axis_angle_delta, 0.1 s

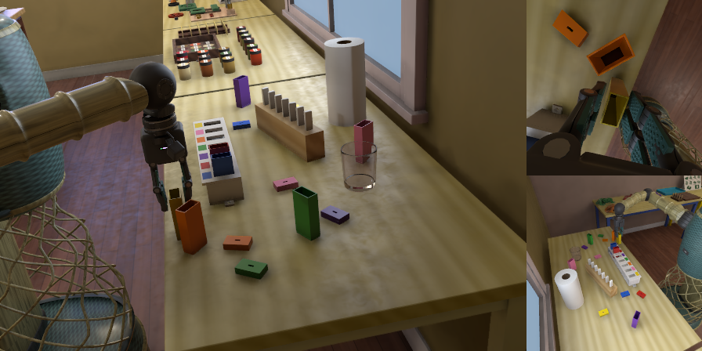R 583 -416 93, 0 0 -100, -98 -18 0, 35. Camera 802 -1383 604, -3 89 -45, 99 -2 -11

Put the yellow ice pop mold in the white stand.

position: 0.0 0.0 0.0; rotation: 0.25 -0.05 -0.97 0.1; gripper: 2.3
